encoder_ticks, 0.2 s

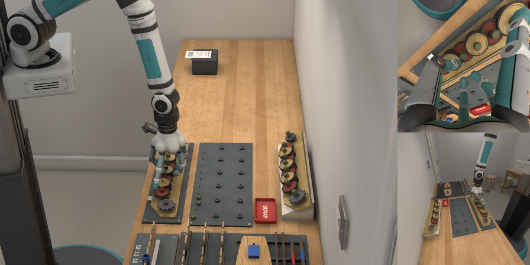R joints 28 50 117 0 12 -13, 430 -197 74, 0 0 -100, 97 -25 0, 31, tips 0 -24 147, 108 -35 134, 14 19 147, -13 19 147, -103 -33 138. Torso joints 877. Base. Camera 293 -1779 1173, 12 84 -52, 99 -17 -4
2368,2621,3385,2044,2188,1897,31,0,-24,147,108,-35,134,14,19,147,-13,19,147,-103,-33,138,877,0,0,2048

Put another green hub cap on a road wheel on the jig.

2389,2666,3274,2045,2254,1876,33,0,-25,147,113,-37,130,15,20,147,-14,20,147,-108,-35,134,877,0,0,2048
